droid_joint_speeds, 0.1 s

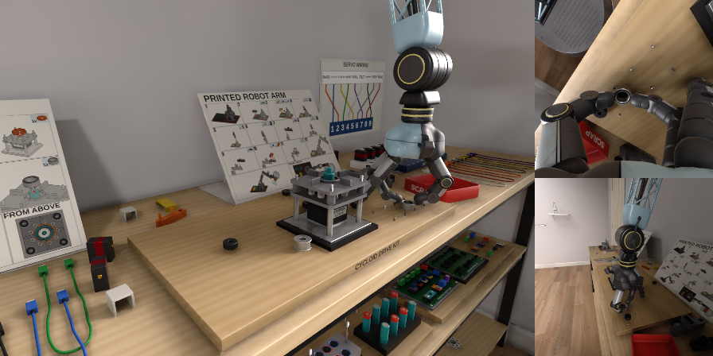R joints -11 71 2 123 10 -14 -42, 464 101 35, 0 0 -100, 71 70 0, 24, tips 0 -26 158, 30 111 168, 0 20 160, -30 107 170. Torso joints 859. Camera 73 726 293, 80 -53 -29, -55 -83 -1

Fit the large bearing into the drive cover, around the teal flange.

[-0.01, -0.08, 0.00, 0.06, 0.00, 0.02, 0.01, 0.94, 0.000, 0.000, 0.000, 0.000, 0.000, 0.000, 0.000, 0.000, 0.000, 0.000, -0.021, 0.009, 0.000]
